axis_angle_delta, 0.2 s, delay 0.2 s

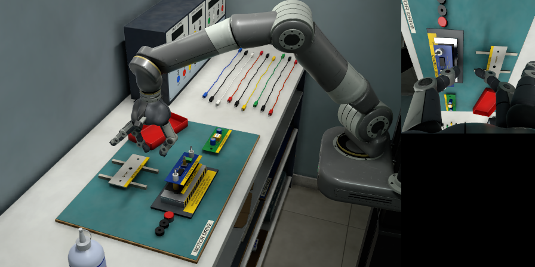R 659 148 181, 1 0 -100, 100 -10 1, 33, tips 0 -30 176, 30 123 158, 0 26 178, -30 125 157. Base. Camera 208 1214 992, 23 -80 -55, -96 -27 -1

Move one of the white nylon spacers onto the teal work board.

position: -6.1 3.0 -0.3; rotation: -0.27 0.96 0.11 0.5; gripper: 1.9; thumb: 0.0 0.7 -0.2; index: 0.0 -0.4 0.4; middle: 0.0 -0.9 -0.3; ring: 0.0 -0.8 0.6
base: 0.0 0.0 0.0
